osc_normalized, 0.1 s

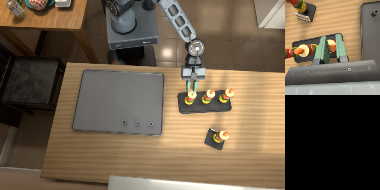R 571 278 1042, 70 -8 -71, -11 -99 0, 17. Camera 882 50 1865, -35 1 -94, 12 99 -4

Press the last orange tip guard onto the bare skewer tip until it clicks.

[0.009, 0.024, -0.044, -0.007, 0.002, 0.017, 0.99]
